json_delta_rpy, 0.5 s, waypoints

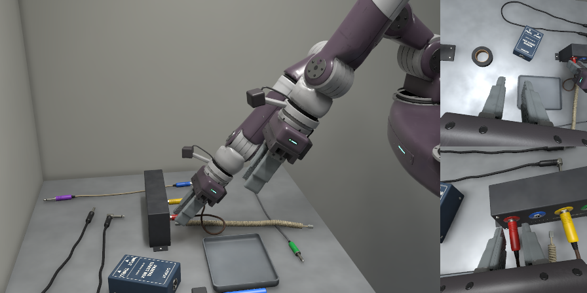R 622 30 67, 62 19 -76, 30 -95 0, 28. L 443 251 274, 53 8 -85, 17 -99 1, 28. Base. Camera 403 1055 653, 11 -92 -37, -99 -12 0

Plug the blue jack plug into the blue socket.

{"right": {"position": {"x": -32.0, "y": -46.6, "z": 54.4}, "rotation": {"roll": -5.7, "pitch": 0.8, "yaw": 8.0}, "grip": 0.32}, "left": {"position": {"x": 0.4, "y": 0.2, "z": -0.3}}, "base": {"forward": -0.1, "left": 0.0, "turn_left": 0.0}}
